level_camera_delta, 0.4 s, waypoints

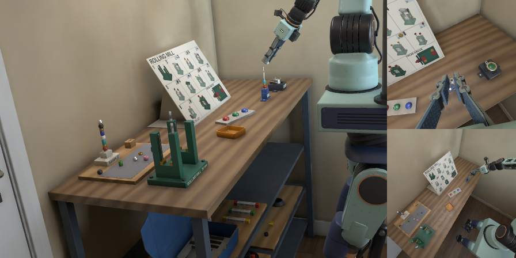R 269 340 1851, -49 77 41, 64 0 77, 14. Base. Camera 516, -4 31 95, 99 12 0

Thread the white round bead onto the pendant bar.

R488502506500500500496
